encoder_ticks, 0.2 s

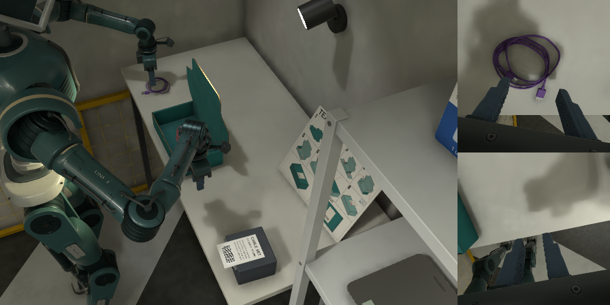R joints 53 56 -66 111 68 -89 50, 409 -256 943, 1 0 -100, 1 -100 0, 24. L joints 51 59 -70 93 69 -77 19, 448 344 882, 0 0 -100, -23 -97 0, 62. Torso joints 494. Base. Camera 124 -1141 2072, 27 62 -73, 92 -40 0
2646,2690,1293,3315,2825,1037,2621,24,2627,2715,1256,3101,2838,1169,2269,62,494,0,0,2048

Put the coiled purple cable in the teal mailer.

2646,2690,1293,3315,2825,1038,2621,24,2624,2680,1249,3066,2824,1178,2254,45,494,0,0,2048
